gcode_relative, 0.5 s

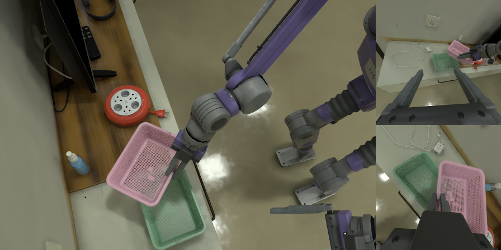R 630 -10 146, 49 18 -86, 69 -68 25, 9. L 464 234 297, 73 -34 -59, -17 -93 33, 80. Camera 675 256 980, -14 -42 -89, -95 32 0

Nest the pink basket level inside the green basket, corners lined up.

T1 G91 G1 X-24.0 Y27.6 Z-0.1 A0.3 B0.3 C19.6 S6.6
